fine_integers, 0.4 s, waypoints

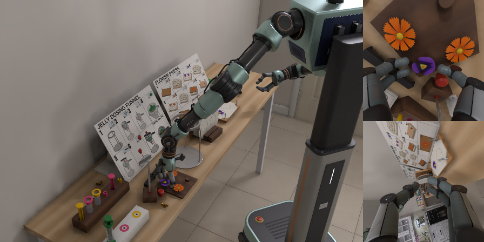R 485 17 148, 4 97 -25, -12 -24 -96, 16, tips 0 -17 146, 12 16 146, -12 16 147. L 47 722 21, -1 12 -99, -99 -11 0, 52, tips 0 35 132, 12 -34 133, -12 -34 133. Base. Camera -1203 1132 1229, 77 -30 -56, -35 -93 1
48528,1723,14810,-18189,1367,538,1568,0,-1675,14561,1151,1606,14631,-1151,1599,14678,4720,72246,2100,-22770,20419,1335,5227,0,3532,13192,1152,-3405,13328,-1151,-3405,13324,0,0,0

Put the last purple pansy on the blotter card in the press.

48511,1721,14831,-18180,1361,536,1616,0,-1686,14559,1152,1592,14631,-1151,1611,14674,4688,72279,1796,-22773,20429,1345,5227,0,3478,13137,1151,-3352,13364,-1152,-3356,13361,7,-6,-1
